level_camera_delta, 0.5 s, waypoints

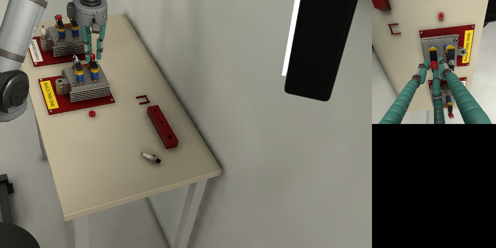R -203 809 1103, 0 100 0, -47 0 -88, 29. Base. Camera 1808, 10 70 71, 99 -15 0

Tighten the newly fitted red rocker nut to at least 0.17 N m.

R500500500500445499500 B500500500
